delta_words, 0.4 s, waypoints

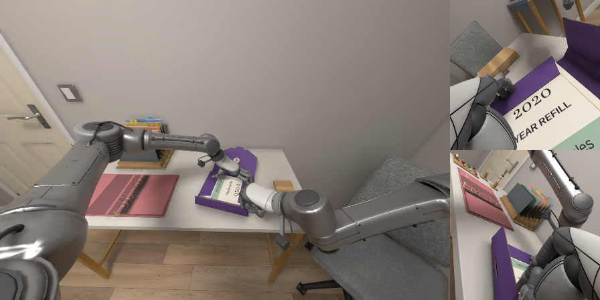R 68 459 308, -17 94 29, -71 -32 62, 0, tips 23 49 87, 18 54 135, 7 47 82, -10 43 73. L 25 544 489, 0 100 1, -96 0 27, 104, tips 6 40 114, 25 -142 112, 6 -143 112, -11 -143 108. Base. Camera 557, 0 58 82, 100 0 0

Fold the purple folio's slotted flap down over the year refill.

R left 2 down 27 near 4 tipaway 9 ccw 8 tipleft 5t500500500i500497499m500500498r500500498 L left 1 down 5 tipleft 1t500499501i500499500m499505504r500500500 B500500500
